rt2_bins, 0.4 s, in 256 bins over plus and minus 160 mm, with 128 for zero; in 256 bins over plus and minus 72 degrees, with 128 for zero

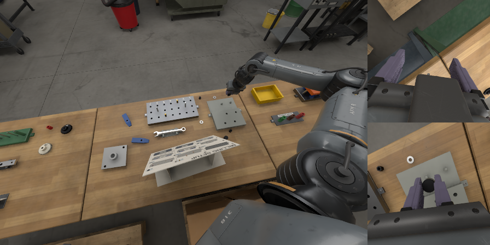R 416 -631 147, 24 -23 -94, -68 -73 0, 25. L 314 474 120, 27 22 -94, 91 28 32, 94. Base. Head -41 63. Camera 208 -42 777, 34 -30 -89, -66 -75 0

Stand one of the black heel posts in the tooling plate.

0 158 148 118 126 126 148 204 128 128 128 128 128 128 0 128 128 128 128 128
